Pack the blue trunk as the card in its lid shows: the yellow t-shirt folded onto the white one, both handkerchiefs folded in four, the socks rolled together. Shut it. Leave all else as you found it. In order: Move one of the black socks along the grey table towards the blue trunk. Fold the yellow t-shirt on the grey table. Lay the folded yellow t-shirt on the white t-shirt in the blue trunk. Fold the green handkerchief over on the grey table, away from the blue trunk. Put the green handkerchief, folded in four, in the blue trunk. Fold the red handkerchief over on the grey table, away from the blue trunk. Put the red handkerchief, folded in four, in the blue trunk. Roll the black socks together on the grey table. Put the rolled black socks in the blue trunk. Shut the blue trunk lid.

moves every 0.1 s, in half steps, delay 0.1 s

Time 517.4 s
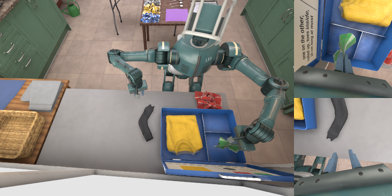C563 R481694356500600500404500472035e440664413 L608694278501600500507500600003e655650337

L470498502498530503500
L463496502498538503500
L466496501498540503500
L466496501496540505500
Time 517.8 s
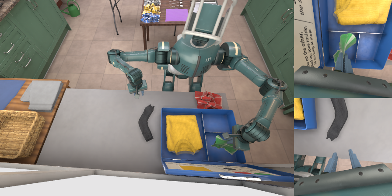C563 R481694356500600500404500472035e440664413 L603693279498600499528502596003e653650336

L465496503495540504500
L463496502495538504500
L463498502498538503500
L466498501498538503500
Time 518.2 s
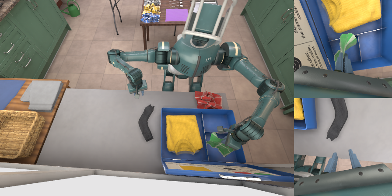C563 R481694356500600500404500472035e440664413 L595693279495600497553506584003e650650335

L465496503496540505500
L465496503496540505500
L465496503498538503500
L466496501496538502500
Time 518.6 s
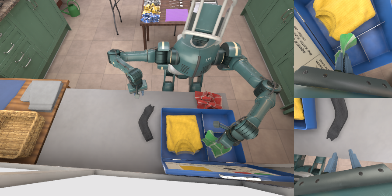C563 R481694356500600500404500472035e440664413 L587692280490600498577509563003e645651334

L463496502495540504500
L463496502496540505500
L465496503496538505500
L465496503496538502500
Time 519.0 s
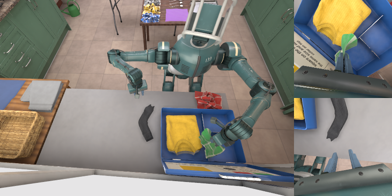C563 R481694356500600500404500472035e440664413 L580691280487599498590512542003e641651333

L465496503496538502500
L465496503496540505500
L465496503496540505500
L465498503496538505500
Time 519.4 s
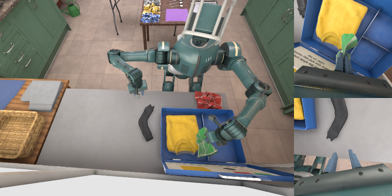C563 R481694356500600500404500472035e440664413 L572690281484599500598516511003e634652332

L470500502498536503500
L497518500498524506500
L524536498500508510500
L542548498500500513500
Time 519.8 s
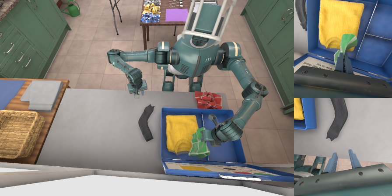C563 R480694356500600500404500472035e440664413 L570693281481598502598519494003e632653332

L545548497500500513500e567530502
L550544498501500511500
L555540497501500511500
L559538495501500511500
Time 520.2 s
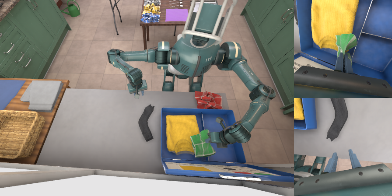C563 R481694356500600500404500472035e440663414 L580702281472596502596528494003e646659333

L559536495501500511500
L551532497
L542528498500500500500
L540526498
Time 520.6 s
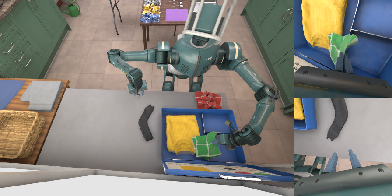C563 R481694356500600500404500472035e440663414 L592710280466594503594534494003e659666336

L540528498500500497500
L541526496500500497500
L538526497499500494500
L537528498499500492500
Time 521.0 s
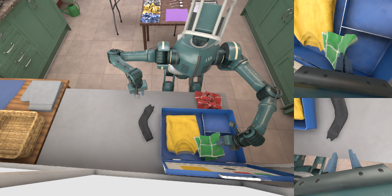C563 R481694356500600500404500472035e440663414 L599715279468595502595532495003e663668337

L537528498500500490500
L537526498500500490500
L535528497499500489500
L535528497499500489500
